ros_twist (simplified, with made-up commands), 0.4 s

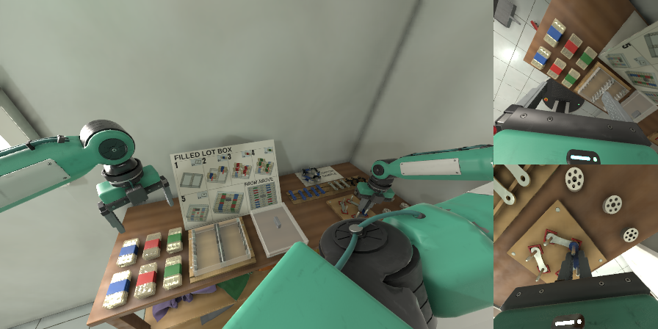R 112 -746 29, 0 1 -100, -83 -56 -1, 12. L 497 -64 235, 0 0 -100, 0 -100 0, 110. Base. Camera 117 -64 588, 59 -56 -58, -69 -73 0

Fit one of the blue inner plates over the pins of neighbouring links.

right_twist: {linear: {x: -0.001, y: 0.001, z: -0.002}, angular: {x: 0.00, y: 0.00, z: 0.00}}
right_gripper: {position: 0.023}
left_twist: {linear: {x: 0.000, y: 0.000, z: 0.000}, angular: {x: 0.00, y: 0.00, z: 0.00}}
left_gripper: {position: 0.110}
cmd_vel: {linear: {x: 0.000, y: 0.000}, angular: {z: 0.000}}
